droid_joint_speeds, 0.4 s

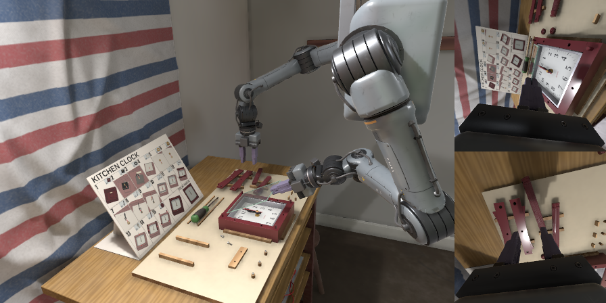R joints 73 41 -99 82 -69 -10 41, 503 -273 116, 0 0 -100, -100 2 0, 42. L joints -29 5 -60 113 61 -11 74, 298 4 153, 88 -2 -47, -47 1 -88, 1. Torso joints 730. Base. Camera -9 960 697, 41 -83 -37, -90 -42 -6

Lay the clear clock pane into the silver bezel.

[0.00, 0.00, 0.00, 0.00, 0.00, 0.00, 0.00, 0.55, 0.01, -0.01, 0.02, -0.10, -0.04, 0.03, 0.10, 1.00, 0.000, 0.000, 0.000, 0.000]
